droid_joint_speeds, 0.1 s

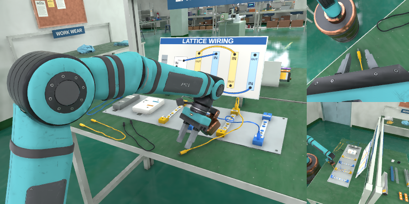R joints 24 16 96 9 100 16, 642 -219 45, -41 35 -84, 66 75 -1, 41. Camera -28 -393 503, 85 36 -39, 35 -93 -9

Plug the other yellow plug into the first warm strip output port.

[0.03, 0.02, 0.06, 0.06, -0.08, -0.07, 0.82]
